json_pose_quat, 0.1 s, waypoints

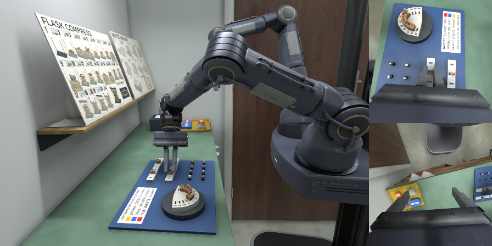R 410 -204 258, 0 0 -100, 0 100 0, 110. L 532 212 40, -6 50 -87, 99 11 0, 14. Camera 325 804 368, 24 -93 -27, -97 -23 -5
{"right": {"position": [0.410, -0.204, 0.258], "rotation": [0.001, 0.000, -1.000, 0.000], "gripper": 0.110}, "left": {"position": [0.532, 0.212, 0.040], "rotation": [0.192, -0.644, -0.720, -0.172], "gripper": 0.014}}

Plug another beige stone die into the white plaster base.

{"right": {"position": [0.410, -0.205, 0.258]}, "left": {"position": [0.532, 0.211, 0.057], "gripper": 0.000}}
